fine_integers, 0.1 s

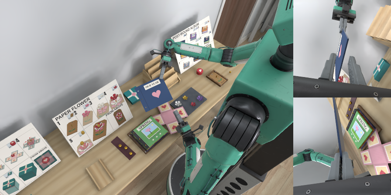R 554 -95 1068, -32 83 -46, 37 -34 -87, 3. L 370 6 971, 85 -36 40, 28 -34 -90, 26. Base. Camera 112 671 2068, 34 -48 -81, -80 -60 1
55368,-9548,106782,-19652,-5934,904,310,36991,602,97088,-8876,10822,-18848,2582,0,0,0

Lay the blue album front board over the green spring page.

54330,-7581,105541,-19462,-5111,1415,6,36986,629,97077,-8875,10819,-18852,2581,-8,-10,-1
